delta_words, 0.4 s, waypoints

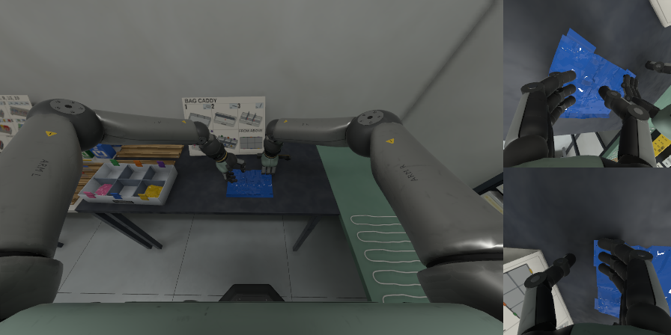R 80 646 569, -2 95 31, -1 31 -95, 35, tips 0 -27 145, 23 25 146, 0 25 146, -23 25 147. L -65 619 501, 37 91 16, 83 -40 38, 35, tips 0 28 145, 23 -25 146, 0 -25 147, -23 -25 146. Base. Head 0 49. Camera 1431, 0 76 66, 100 0 0

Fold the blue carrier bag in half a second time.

R up 21 near 4 tipaway 1 open 1t500500500i500502500m500500501r500501500 L right 1 away 7 tipaway 1 cw 5 tipright 1 open 1t500500500i500499500m500500500r500500500 B500500500
